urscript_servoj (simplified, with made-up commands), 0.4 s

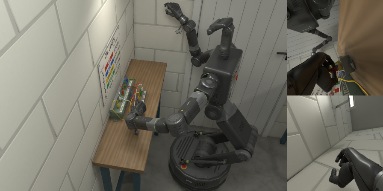R joints 43 20 2 126 4 -43 -7, 535 -296 431, 96 -27 -2, 10 30 95, 12, tips 17 28 106, 17 66 108, 6 44 74, -10 40 66, -22 40 60. L joints 99 85 -122 92 -5 63 -7, 422 346 57, 75 -55 -37, 57 82 -5, 0, tips 14 -38 104, 19 -58 108, 6 -45 63, -10 -43 55, -22 -42 50. Torso joints 281. Base. Camera -194 1398 1296, 34 -64 -69, -88 -47 0
right: servoj([0.7460, 0.3467, 0.0423, 2.2068, 0.0628, -0.7485, -0.1240])
right: rq_move(223)
right: set_thumb([0.017, 0.028, 0.106])
right: set_index([0.017, 0.066, 0.108])
right: set_middle([0.006, 0.044, 0.074])
right: set_ring([-0.010, 0.040, 0.066])
right: set_little([-0.022, 0.040, 0.060])
left: servoj([1.7213, 1.4896, -2.1324, 1.6135, -0.0916, 1.1060, -0.1151])
left: rq_move(255)
left: set_thumb([0.014, -0.038, 0.104])
left: set_index([0.019, -0.058, 0.108])
left: set_middle([0.006, -0.045, 0.063])
left: set_ring([-0.010, -0.043, 0.055])
left: set_little([-0.022, -0.042, 0.050])
set_torso([0.281])
set_base([0.000, 0.000, 0.0000])

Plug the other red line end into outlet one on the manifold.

right: servoj([0.7442, 0.3467, 0.0427, 2.2069, 0.0626, -0.7471, -0.1239])
right: set_thumb([0.017, 0.028, 0.107])
right: set_ring([-0.010, 0.040, 0.065])
right: set_little([-0.021, 0.040, 0.060])
left: servoj([1.7240, 1.4917, -2.1285, 1.6143, -0.0940, 1.1084, -0.1112])
left: set_thumb([0.013, -0.037, 0.104])
left: set_ring([-0.010, -0.043, 0.056])
left: set_little([-0.021, -0.041, 0.050])
set_base([0.000, 0.000, 0.0003])
